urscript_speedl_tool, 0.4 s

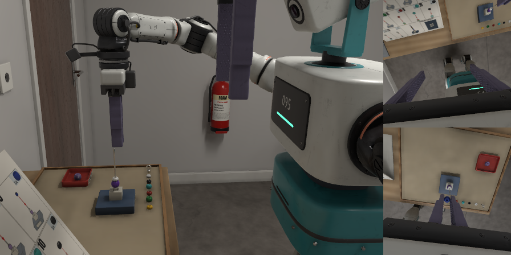R -165 269 765, 1 100 -1, -13 1 99, 17. L 58 83 505, 0 100 0, -5 0 100, 128. Base. Camera 453, 1 29 96, 100 -2 0

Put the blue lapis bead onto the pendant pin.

speedl(in_tool([0.022, 0.014, 0.005, 0.00, 0.00, 0.00]), a=5) # right
rq_move(227) # right
speedl(in_tool([0.000, 0.000, 0.000, 0.00, 0.00, 0.00]), a=5) # left
rq_move(0) # left
set_base([0.000, 0.000, 0.000])
